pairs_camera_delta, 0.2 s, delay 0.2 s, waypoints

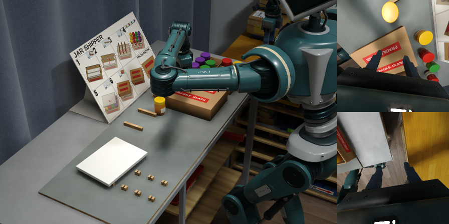R 437 -307 2163, 0 82 58, 51 -50 70, 60. L 45 -126 1907, 0 81 59, -37 -54 75, 59. Base. Camera 1120, 0 -82 -58

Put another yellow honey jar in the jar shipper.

R: position x=+0 y=+0 z=+0 rotation rx=+0.4 ry=+0.0 rz=+0.1 | L: position x=-70 y=+40 z=-39 rotation rx=-0.4 ry=-5.2 rz=-3.9 | base forward=+0 left=+0 turn_left=+0.0
